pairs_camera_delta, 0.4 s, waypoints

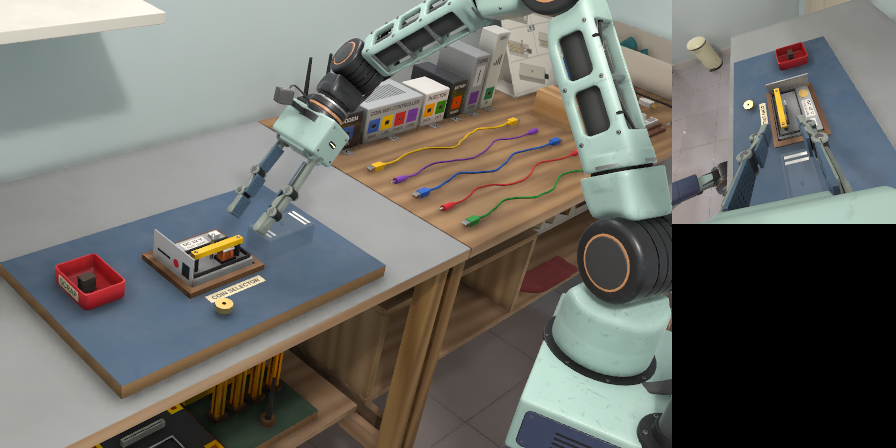R -127 -18 1276, -58 81 -6, -70 -46 55, 47. Camera 757, 15 -85 -50

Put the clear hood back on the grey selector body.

position x=+49 y=-13 z=+63 rotation rx=-0.9 ry=-0.8 rz=+0.3 grip=+26
